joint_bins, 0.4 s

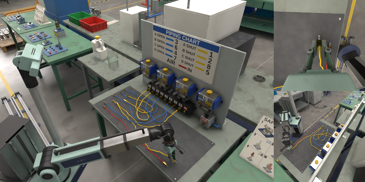R joints -27 100 109 110 -12 -91 54, 698 280 49, 23 -12 -97, -46 -89 0, 14. Torso joints 519. Base. Camera 750 -449 1125, -27 75 -61, 95 31 -4

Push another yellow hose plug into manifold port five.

105 139 127 127 133 123 99 0 128 128 128 128
